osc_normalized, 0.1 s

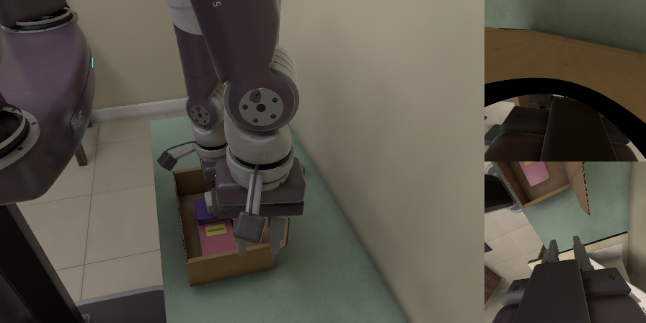R 357 -272 211, 0 0 -100, 99 -17 0, 32. L 336 -31 52, 0 -1 -100, 1 -100 1, 51. Base. Camera 275 -558 596, 16 75 -64, 98 -22 -1

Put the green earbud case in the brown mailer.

[0.000, 0.000, 0.000, 0.000, 0.000, 0.000, 0.33, 0.001, 0.002, 0.038, 0.000, 0.000, 0.000, -0.09, 0.000, 0.000, 0.000]
